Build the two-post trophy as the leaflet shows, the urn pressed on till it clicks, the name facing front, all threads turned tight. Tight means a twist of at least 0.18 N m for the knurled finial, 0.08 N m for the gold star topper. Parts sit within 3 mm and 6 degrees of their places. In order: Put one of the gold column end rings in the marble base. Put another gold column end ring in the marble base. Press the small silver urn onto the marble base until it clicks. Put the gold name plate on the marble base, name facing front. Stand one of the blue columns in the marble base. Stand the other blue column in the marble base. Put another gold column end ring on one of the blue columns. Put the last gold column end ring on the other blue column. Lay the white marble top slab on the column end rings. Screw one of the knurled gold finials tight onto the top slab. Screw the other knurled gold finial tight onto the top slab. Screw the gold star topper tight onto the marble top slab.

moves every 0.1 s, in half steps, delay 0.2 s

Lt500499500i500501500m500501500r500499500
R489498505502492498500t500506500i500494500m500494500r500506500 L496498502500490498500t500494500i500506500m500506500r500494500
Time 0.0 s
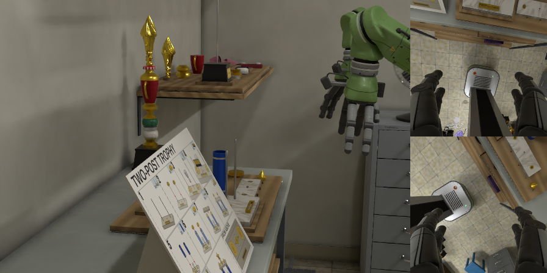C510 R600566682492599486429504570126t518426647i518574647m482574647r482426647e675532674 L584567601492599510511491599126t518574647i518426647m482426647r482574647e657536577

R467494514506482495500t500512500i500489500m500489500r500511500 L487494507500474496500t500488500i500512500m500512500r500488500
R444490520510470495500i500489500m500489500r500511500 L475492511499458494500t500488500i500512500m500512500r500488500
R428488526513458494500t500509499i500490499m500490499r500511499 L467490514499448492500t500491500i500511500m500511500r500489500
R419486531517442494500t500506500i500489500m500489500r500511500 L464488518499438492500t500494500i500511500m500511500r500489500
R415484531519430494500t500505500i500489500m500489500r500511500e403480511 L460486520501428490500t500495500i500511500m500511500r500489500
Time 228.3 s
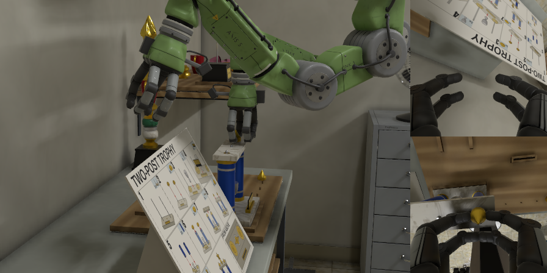C510 R524577638500600500556500583020t518482630i518518630m482506625r482494625e591534672 L471543541462592488530500405054t518535634i518465634m482466634r482535634e552532571

R486498492500618500500t500517490i500476485m500489493r500511493
R484498496500618500500t500516491i500476486m500490494r500510494e482506490
R484498500500616500500i500477486m500491494r500509494e486498494
R484498504500616500500t500514491i500478487m500492495r500508494e486500494
R484498508500616500500t499514492r500508495e486500496
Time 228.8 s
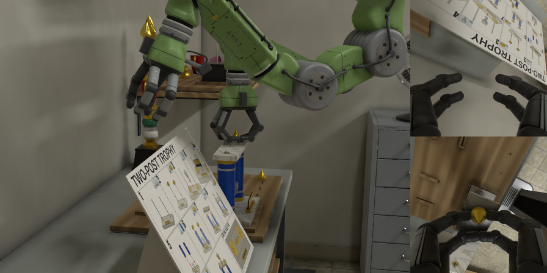C510 R520577635500600500600500501020t519482631i518518630m482506625r482494626e586536669 L471543541462592488530500405054t518535634i518465634m482466634r482535634e552532571

R486498512500616500500i500478488r500507495e490498500
R488498514500614500500
R492498514500598500500i500479488m500493496e494502502
R496498512500576500500e498498502
R498500508500544500500
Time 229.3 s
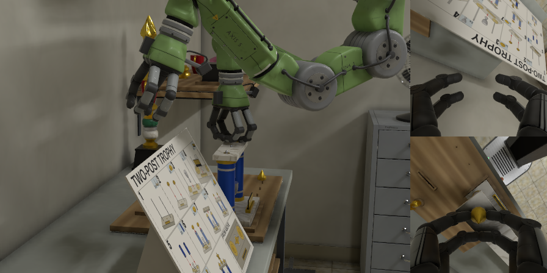C510 R516577638500600500547500412020t518482631i518519631m482506625r482494626e583537669 L471543541461592488530500405054t518535634i518465634m482466634r482535634e552532571

Rt501513492i500480488m500494496r500506496
R502498504
Rt500513493m500494497
Ri500479488
Rt499515491i500476485m500491494r500509493
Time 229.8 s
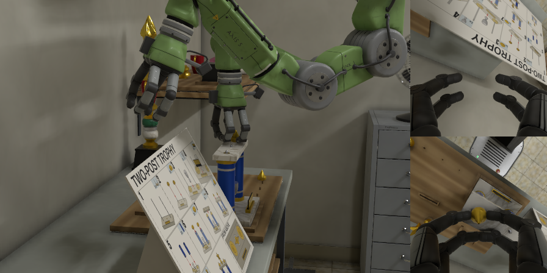C510 R516577639500600500536500407020t519482631i518519631m482506625r482494626e583537670 L471543541462592488530500405054t518535634i518465634m482466634r482535634e552532571

Rt500517490i500474483m500489493r500511492
R500498502500508502500t500517489i500473482m500488492r500512491
R500498508500538502500
R498498512500564500500e496504502
R496498510500550500500e494498502
Re496498500
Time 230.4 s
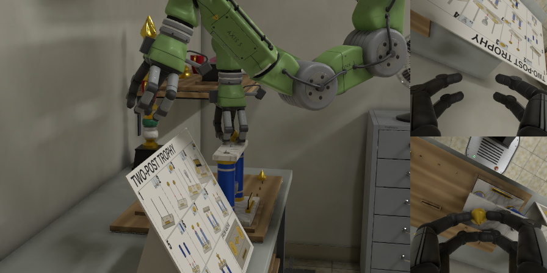C510 R516577640500600500512500401020t517483630i518518630m482506625r482494625e583538670 L471543541461592488530500405054t518535634i518465634m482466634r482535634e552532571

hold
hold
R502500502
hold
hold
Rt502517491i499474483
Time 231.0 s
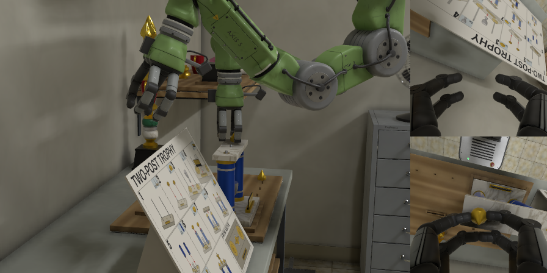C510 R516577640500600500504500400020t517483630i518518630m482506625r482494625e583538670 L471543541461592488530500405054t518535634i518465634m482466634r482535634e552532571

Rt502515492i499477486m500490493r500510493
Rt500506497i499489495m500495497r500505497
Rt498500499i500499500m500500501r500500501
Rt498499499i500501500m500502500r500498500
Rt500498499i500501500m500503500r500497500
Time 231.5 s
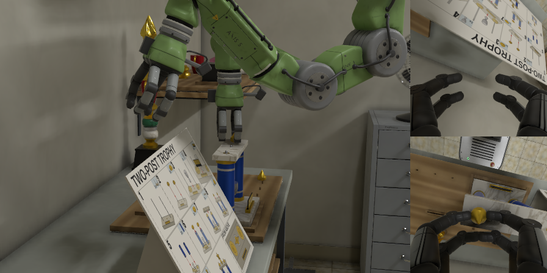C510 R516577640500600500504500400021t518482630i518519630m482506625r482494626e583538670 L471543541462592488530500405054t518535634i518465634m482466634r482535634e552532571

Rt500498500i500501500
Rt500495501i500503500m500505500r500495500
Rt500493500i500507500m500513503r500487503
Rt501493501i500508500m500513504r500486504
Rt501494501i500508500m500511504
